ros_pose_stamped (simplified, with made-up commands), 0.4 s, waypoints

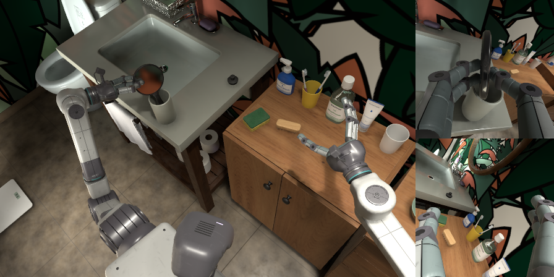R 654 39 369, 50 86 -1, 64 -37 67, 126, tips 0 -76 145, 12 74 147, -12 74 147. L 467 639 289, 94 -25 -24, -17 -93 33, 6, tips 0 12 145, 12 -11 146, -12 -11 146. Camera 136 -139 1092, 33 44 -83, 68 -72 -12
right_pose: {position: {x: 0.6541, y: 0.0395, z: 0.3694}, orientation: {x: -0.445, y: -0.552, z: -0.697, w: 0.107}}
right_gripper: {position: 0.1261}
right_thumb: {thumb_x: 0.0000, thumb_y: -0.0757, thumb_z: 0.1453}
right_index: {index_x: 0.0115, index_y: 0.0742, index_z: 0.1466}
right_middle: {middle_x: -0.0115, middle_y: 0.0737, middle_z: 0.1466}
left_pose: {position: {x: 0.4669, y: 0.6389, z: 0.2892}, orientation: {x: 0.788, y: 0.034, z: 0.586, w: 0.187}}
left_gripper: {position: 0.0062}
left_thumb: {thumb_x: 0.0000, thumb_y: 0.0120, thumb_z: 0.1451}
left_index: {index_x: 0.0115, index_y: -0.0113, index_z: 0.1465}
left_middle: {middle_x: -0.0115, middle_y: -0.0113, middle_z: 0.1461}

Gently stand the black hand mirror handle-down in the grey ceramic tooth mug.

right_pose: {position: {x: 0.6541, y: 0.0392, z: 0.3693}, orientation: {x: -0.445, y: -0.552, z: -0.697, w: 0.107}}
right_thumb: {thumb_x: 0.0000, thumb_y: -0.0756, thumb_z: 0.1453}
right_index: {index_x: 0.0115, index_y: 0.0741, index_z: 0.1467}
right_middle: {middle_x: -0.0115, middle_y: 0.0737, middle_z: 0.1467}
left_pose: {position: {x: 0.4671, y: 0.6404, z: 0.2833}, orientation: {x: 0.788, y: 0.038, z: 0.584, w: 0.192}}
left_gripper: {position: 0.0000}
left_thumb: {thumb_x: 0.0000, thumb_y: -0.0051, thumb_z: 0.1370}
left_index: {index_x: 0.0115, index_y: 0.0045, index_z: 0.1395}
left_middle: {middle_x: -0.0115, middle_y: 0.0032, middle_z: 0.1395}
